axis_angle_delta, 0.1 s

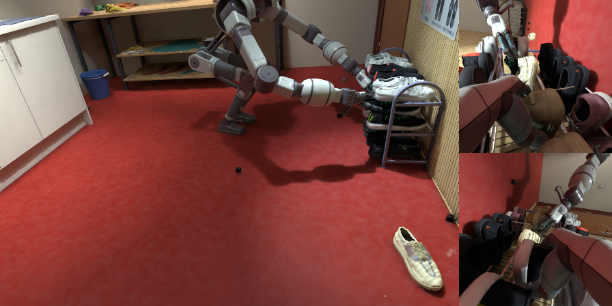R 991 -136 309, 86 26 -43, -26 96 4, 63, tips 20 17 153, 30 101 155, 6 98 154. L 965 165 276, 75 25 -62, -31 95 1, 68, tips 22 -11 153, 30 -102 155, 6 -97 154. Base. Camera 1057 -2005 1109, -43 74 -51, 89 44 -11

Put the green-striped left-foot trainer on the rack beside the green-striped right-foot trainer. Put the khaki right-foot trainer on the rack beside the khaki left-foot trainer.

right position: 1.3 0.4 -2.0; rotation: -0.56 0.79 -0.26 0.6; gripper: 5.0; thumb: 0.1 0.3 0.0; index: 0.0 -0.2 0.0; middle: 0.0 -0.2 0.0
left position: 0.0 0.0 0.0; gripper: 8.0; thumb: -0.1 0.6 0.0; index: 0.0 -0.8 0.0; middle: 0.0 -1.2 0.0
base: 0.0 0.0 0.0
